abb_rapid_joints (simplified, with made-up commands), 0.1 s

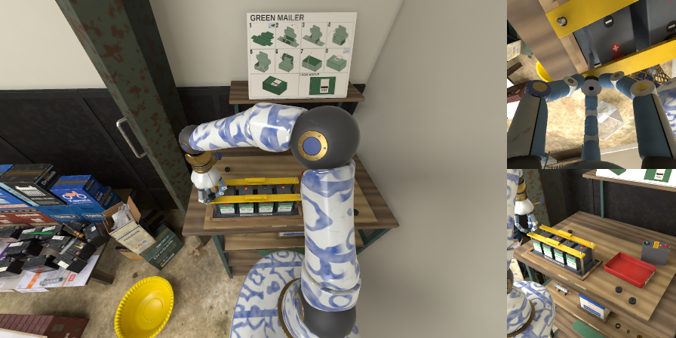R joints -3 27 48 102 -23 62 -158, 395 284 1000, -1 -1 -100, -79 -61 1, 21, tips 0 -18 146, 17 9 145, -16 9 146. Torso joints 526. Base. Camera 19 148 1549, 67 -3 -74, -4 -100 0
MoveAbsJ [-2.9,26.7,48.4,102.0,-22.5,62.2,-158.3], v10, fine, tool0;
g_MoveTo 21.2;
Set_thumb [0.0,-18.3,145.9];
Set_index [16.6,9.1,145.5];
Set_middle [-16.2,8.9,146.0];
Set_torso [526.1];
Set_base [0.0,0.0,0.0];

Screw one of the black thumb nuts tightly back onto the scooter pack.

MoveAbsJ [-3.1,26.7,48.4,102.1,-22.6,62.1,-158.0], v10, fine, tool0;
g_MoveTo 6.5;
Set_thumb [0.0,-4.8,139.5];
Set_index [2.3,-1.4,137.5];
Set_middle [-1.2,-2.0,137.1];
Set_base [0.0,-0.1,0.0];
